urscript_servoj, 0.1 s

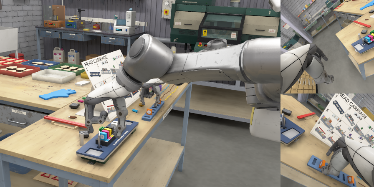R joints 72 57 -83 127 40 -74 90, 608 -125 73, 0 0 -100, 100 10 0, 26, tips 14 21 134, 16 81 136, 7 47 80, -11 44 71. L joints 74 128 -79 141 74 -49 57, 433 510 230, 0 0 -100, -97 -24 0, 37, tips 13 -14 134, 16 -88 136, 7 -47 80, -11 -43 71. Torso joints 687. Base. Camera 54 1060 551, 43 -85 -31, -88 -47 5
servoj([1.2604, 0.9961, -1.4455, 2.2118, 0.6911, -1.2879, 1.5637]) # right
rq_move(190) # right
set_thumb([0.014, 0.021, 0.134]) # right
set_index([0.016, 0.081, 0.136]) # right
set_middle([0.007, 0.047, 0.080]) # right
set_ring([-0.011, 0.044, 0.071]) # right
servoj([1.2841, 2.2367, -1.3825, 2.4626, 1.2841, -0.8579, 0.9983]) # left
rq_move(163) # left
set_thumb([0.013, -0.014, 0.134]) # left
set_index([0.016, -0.088, 0.136]) # left
set_middle([0.007, -0.047, 0.080]) # left
set_ring([-0.011, -0.043, 0.071]) # left
set_torso([0.687])
set_base([0.000, 0.000, 0.0000])

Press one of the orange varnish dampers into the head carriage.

servoj([1.2331, 1.0064, -1.4529, 2.2048, 0.6631, -1.2671, 1.5562]) # right
set_thumb([0.013, 0.021, 0.134]) # right
set_index([0.016, 0.081, 0.135]) # right
set_middle([0.007, 0.047, 0.081]) # right
set_ring([-0.011, 0.044, 0.070]) # right
servoj([1.2833, 2.2357, -1.3832, 2.4625, 1.2824, -0.8581, 0.9994]) # left
set_thumb([0.013, -0.013, 0.134]) # left
set_index([0.016, -0.088, 0.135]) # left
